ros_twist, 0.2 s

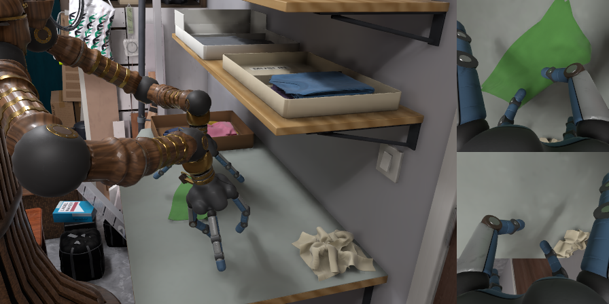R 599 -330 887, 33 6 -94, 91 -27 31, 54, tips 0 -37 179, 146 0 158, 0 37 179, -146 0 158. L 578 3 861, 0 0 -100, 26 96 0, 54, tips 0 37 179, 144 0 159, 0 -37 179, -146 0 158. Camera 379 -1275 1552, 21 89 -41, 98 -22 3

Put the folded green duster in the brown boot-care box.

right_twist: {linear: {x: 0.000, y: 0.000, z: 0.000}, angular: {x: 0.00, y: 0.00, z: 0.00}}
right_gripper: {position: 0.054}
right_thumb: {thumb_x: 0.000, thumb_y: 0.000, thumb_z: 0.000}
right_index: {index_x: 0.000, index_y: 0.000, index_z: 0.000}
right_middle: {middle_x: 0.000, middle_y: 0.000, middle_z: 0.000}
right_ring: {ring_x: 0.000, ring_y: 0.000, ring_z: 0.000}
left_twist: {linear: {x: -0.005, y: 0.001, z: -0.036}, angular: {x: 0.01, y: 0.01, z: 0.03}}
left_gripper: {position: 0.054}
left_thumb: {thumb_x: 0.000, thumb_y: 0.000, thumb_z: 0.000}
left_index: {index_x: 0.000, index_y: 0.000, index_z: 0.000}
left_middle: {middle_x: 0.000, middle_y: 0.000, middle_z: 0.000}
left_ring: {ring_x: 0.000, ring_y: 0.000, ring_z: 0.000}
